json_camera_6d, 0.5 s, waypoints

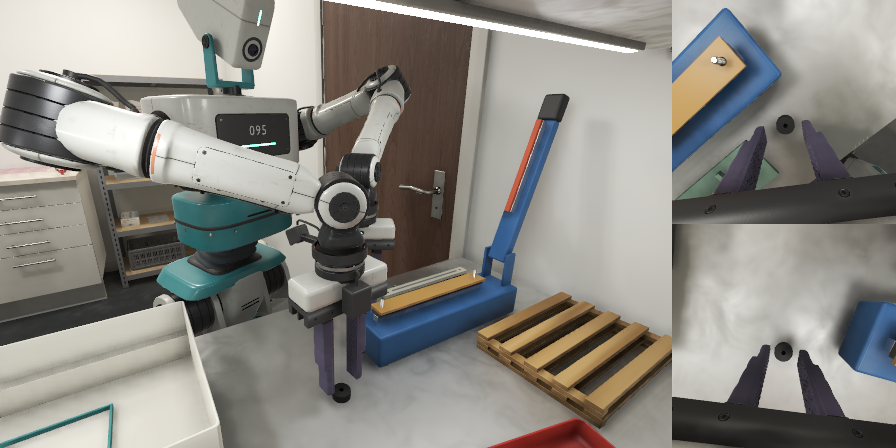R 7 217 484, 1 95 32, 80 -20 56, 38. L 44 152 674, 1 95 31, -100 -1 6, 49. Base. Camera 398, -1 -95 -31
{"right": {"position": [0.007, 0.217, 0.484], "rotation": [-0.596, -0.249, 0.764, 0.803, -0.199, 0.562], "gripper": 0.038}, "left": {"position": [0.044, 0.152, 0.674], "rotation": [-0.060, 0.308, -0.950, -0.998, -0.010, 0.060], "gripper": 0.049}, "base": [0.000, 0.000, 0.000]}

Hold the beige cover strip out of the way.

{"right": {"position": [-0.012, 0.160, 0.491], "rotation": [-0.162, -0.424, 0.891, 0.984, -0.140, 0.113], "gripper": 0.042}, "left": {"position": [0.084, 0.072, 0.644], "rotation": [-0.533, 0.265, -0.804, -0.846, -0.157, 0.509], "gripper": 0.049}, "base": [0.000, 0.000, 0.000]}
